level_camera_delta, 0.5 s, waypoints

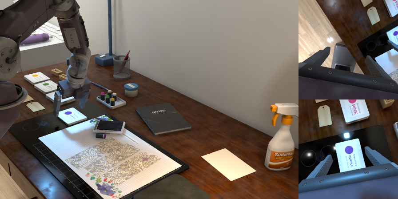R -291 674 1295, -26 91 31, 76 0 65, 102. L -566 495 1219, 0 100 0, 100 0 -8, 110. Camera 1467, 1 44 90, 100 -2 0

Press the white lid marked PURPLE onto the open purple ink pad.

R499506501 L500500500500500500500
